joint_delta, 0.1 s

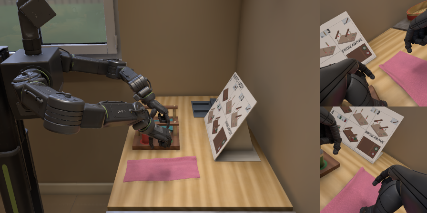R joints 100 66 -120 118 50 -41 80, 511 -233 115, 1 27 -96, 100 -6 -1, 33, tips 13 8 104, 13 70 105, 5 36 62, -8 34 56, -18 33 50. L joints 75 15 -85 94 48 -65 72, 530 -99 128, -9 -23 -97, -96 28 2, 33, tips 12 -8 104, 13 -70 105, 5 -37 62, -8 -33 56, -18 -32 50. Torso joints 713. Base. Camera 359 -1248 700, 14 91 -38, 99 -16 -2

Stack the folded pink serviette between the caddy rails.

R448519482448459572484500i500500500m500500500r500500499l500500499 L447416482394449572511501t500500500i500500500m500500500r500500500l500500500 B500500500
